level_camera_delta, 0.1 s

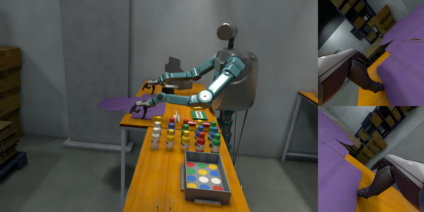R -67 628 2098, -33 94 9, -91 -34 23, 51, tips 19 2 125, 15 92 126, 6 44 74. L -115 628 1520, -34 94 5, 93 34 -14, 50, tips 18 -2 125, 15 -91 125, 6 -44 74. Base. Camera 658, 2 34 94, 100 -6 0

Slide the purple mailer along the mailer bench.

R501500506499501500505t509495499i500499500m500500500 L499499491500500500502t504502500i500500500m500500500 B500500500
